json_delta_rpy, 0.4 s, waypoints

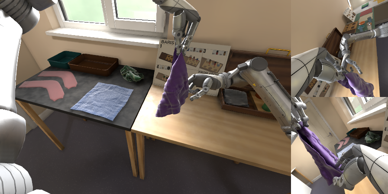R 566 -19 208, -80 49 -34, 52 86 0, 27, tips 15 29 134, 26 73 136, 6 72 135, -11 43 72. L 556 39 386, -4 -3 -100, -64 77 0, 0, tips 18 -46 135, 28 -53 135, 4 -52 136, -11 -46 60. Base. Head 17 41. Camera 137 25 548, 71 22 -66, 29 -96 0

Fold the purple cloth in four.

{"right": {"position": {"x": -1.0, "y": 0.4, "z": -0.9}, "grip": 0.24, "thumb": {"thumb_x": 0.0, "thumb_y": 2.0, "thumb_z": 0.0}, "index": {"index_x": 0.0, "index_y": -2.0, "index_z": -1.0}, "middle": {"middle_x": 0.0, "middle_y": -2.0, "middle_z": 0.0}, "ring": {"ring_x": 0.0, "ring_y": 0.0, "ring_z": 0.1}}, "left": {"position": {"x": 0.0, "y": 0.1, "z": 0.1}, "rotation": {"roll": 0.0, "pitch": 0.0, "yaw": 0.1}, "thumb": {"thumb_x": 3.4, "thumb_y": -26.7, "thumb_z": -11.4}, "index": {"index_x": -6.4, "index_y": 13.2, "index_z": -5.8}, "middle": {"middle_x": 1.8, "middle_y": 12.3, "middle_z": -6.7}, "ring": {"ring_x": 0.0, "ring_y": 0.2, "ring_z": -0.3}}, "base": {"forward": 0.0, "left": -0.1, "turn_left": 0.0}}
